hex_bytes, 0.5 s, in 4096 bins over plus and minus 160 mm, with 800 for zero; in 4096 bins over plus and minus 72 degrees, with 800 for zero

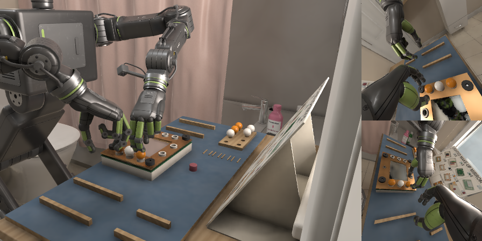R -160 285 608, -1 100 1, 91 1 42, 37, tips 15 21 124, 24 73 125, 6 73 125, -10 40 66, -21 39 59. L -89 325 714, 1 100 -1, 23 0 97, 34, tips 15 -22 124, 24 -71 125, 6 -70 125, -10 -42 58, -22 -41 52. Base. Camera 423, 1 34 94, 100 -3 0

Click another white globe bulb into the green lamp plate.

8038037FF8008008009CF8008008008008008008008008008008008008008008004FFC227C97FA8017398FA7FF7FC80E80080080080080080080180383C7FE803823800800800
